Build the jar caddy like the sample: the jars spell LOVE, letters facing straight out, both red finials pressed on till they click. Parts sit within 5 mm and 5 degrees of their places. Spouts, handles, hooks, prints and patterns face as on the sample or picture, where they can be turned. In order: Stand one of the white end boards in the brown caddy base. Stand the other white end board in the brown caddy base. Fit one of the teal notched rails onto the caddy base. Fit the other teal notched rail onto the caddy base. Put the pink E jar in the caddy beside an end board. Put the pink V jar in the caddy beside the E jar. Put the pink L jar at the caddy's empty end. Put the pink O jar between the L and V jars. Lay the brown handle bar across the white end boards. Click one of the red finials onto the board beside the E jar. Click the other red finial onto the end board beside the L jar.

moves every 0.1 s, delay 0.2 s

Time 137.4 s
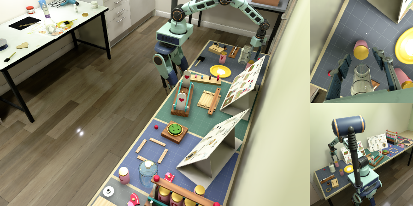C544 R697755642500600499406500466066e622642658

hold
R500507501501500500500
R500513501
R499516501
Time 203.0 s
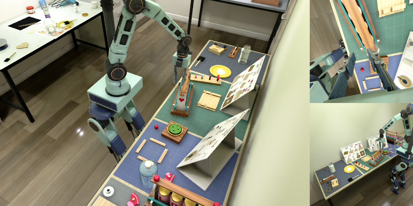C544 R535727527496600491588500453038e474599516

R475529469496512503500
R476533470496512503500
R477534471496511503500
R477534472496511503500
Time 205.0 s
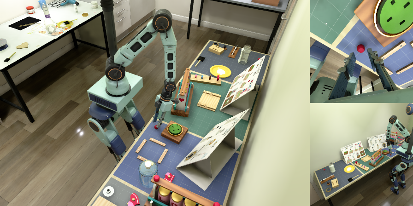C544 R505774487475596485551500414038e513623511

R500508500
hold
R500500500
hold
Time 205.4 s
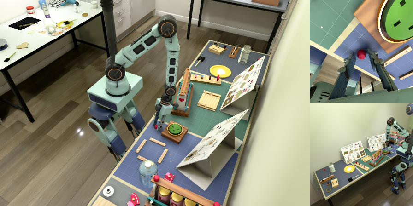C544 R505780487474595485551500414038e517626511

R500500500500500500462
hold
hold
hold
hold
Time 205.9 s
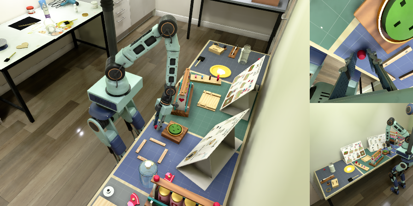C544 R505780487474595485551500414024e517626511

hold
hold
hold
R502489502
R506478505500499500500
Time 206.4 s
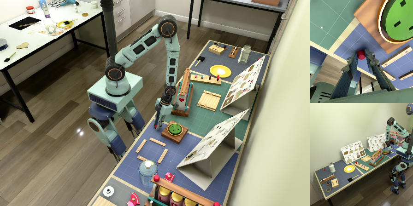C544 R505780487474595485551500414023e517626511

R513468511500497500500
R520463517500495500500
R525460522500494500500
R527459524500494501500e470478506
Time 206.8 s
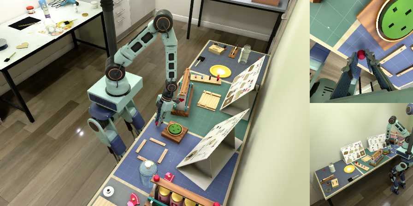C544 R509769490476596484554500416023e505616515

R530458524500494501500e472481503
R529459524500494500500e476486503
R529459525500494500500
R529459525500494501500
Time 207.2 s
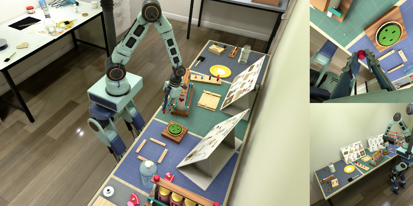C544 R521751500477596482561500421023e493607517

R530459525500494501500
R529462525500494500500
R526469523500494500500
R522478519500495500500
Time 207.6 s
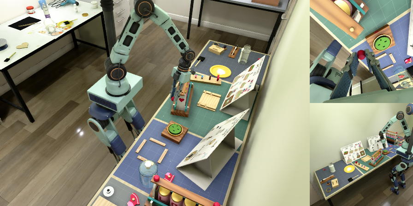C544 R534733510479595480568500427023e487604519

R513490510
R505497504501499500500
hold
R500500500500500500500
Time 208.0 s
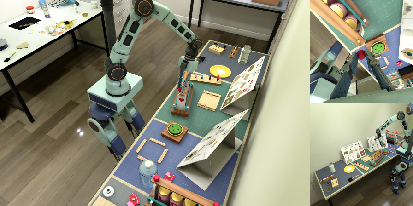C544 R541725517480595478572500431023e487604520

R501501500
R505505504
R508510508
R509511509499499500500
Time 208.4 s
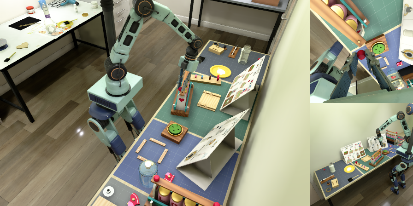C544 R541726517480596479572500431023e488605521

R508509508
R505505506
R502502502500500500500
hold
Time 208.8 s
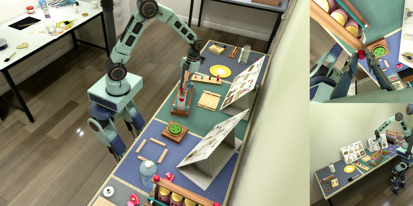C544 R545730521480595477573499432023e493608523

hold
hold
R499501500
hold
R500502500
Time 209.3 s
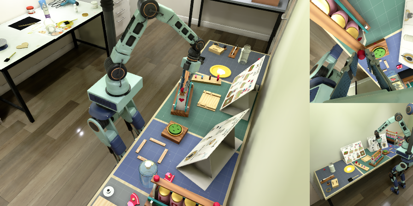C544 R545730521480595477573499431023e493608523

R500503500
R500504500
R500505500
R500505500
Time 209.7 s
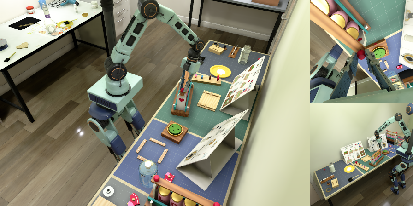C544 R545731521480595477573499432023e493608523

R500505500
R499505500
R500505500
R500506500
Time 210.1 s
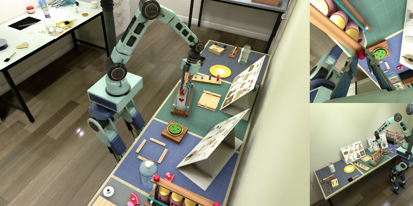C544 R545733521480595477573499431023e494609524

R500507499
R499507499
hold
R499507500
hold
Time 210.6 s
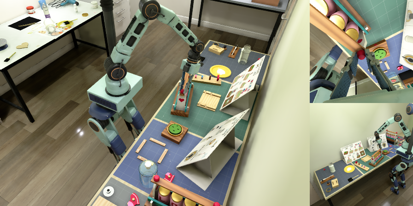C544 R545733521480595477573499432023e495610524

R499506500
R499503500
R499500500500501500514
hold
hold
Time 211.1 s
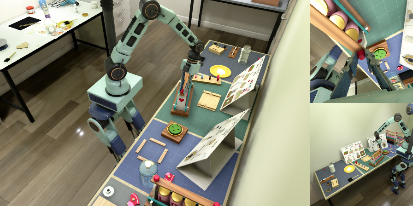C544 R545733521480595477573499431023e495609524

hold
hold
hold
R500488500
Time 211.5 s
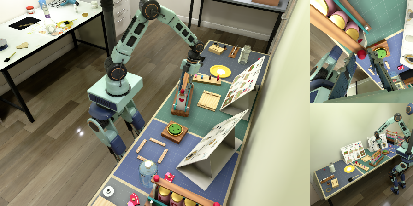C544 R545734521479595477572499431037e495609524

R500478500
R499474500
R500478499
R501487500
